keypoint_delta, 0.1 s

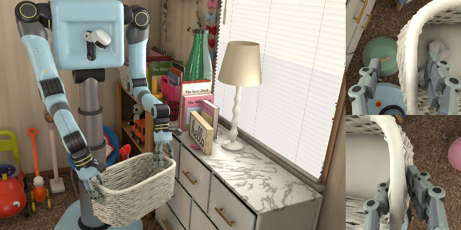R -228 729 1045, 39 92 -8, -57 17 -80, 11. L -2 724 1303, 14 90 -41, -69 -21 -69, 62. Camera 757, 1 36 93, 100 -4 0

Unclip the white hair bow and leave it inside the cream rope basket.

R499499499496501494508498511 L500505500503502503497500496
